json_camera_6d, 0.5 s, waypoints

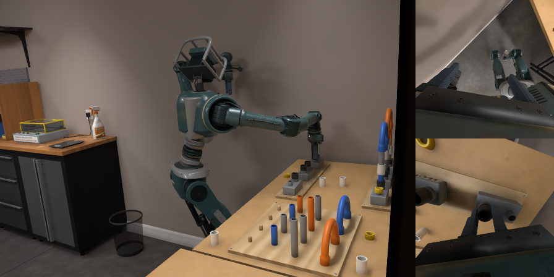R 569 92 1851, 7 98 20, 5 -20 98, 29. L 129 -284 2128, 8 98 20, 7 19 -98, 110. Base. Camera 585, -8 -98 -21
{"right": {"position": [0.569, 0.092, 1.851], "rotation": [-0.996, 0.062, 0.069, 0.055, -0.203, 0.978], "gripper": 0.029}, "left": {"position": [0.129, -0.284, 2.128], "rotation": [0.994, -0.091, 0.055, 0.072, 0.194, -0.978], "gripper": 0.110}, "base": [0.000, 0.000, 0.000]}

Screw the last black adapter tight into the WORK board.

{"right": {"position": [0.569, 0.092, 1.851], "rotation": [-0.451, -0.138, 0.882, 0.889, -0.159, 0.429], "gripper": 0.000}, "left": {"position": [0.129, -0.284, 2.128], "rotation": [0.994, -0.091, 0.055, 0.072, 0.195, -0.978], "gripper": 0.110}, "base": [0.000, 0.000, 0.000]}
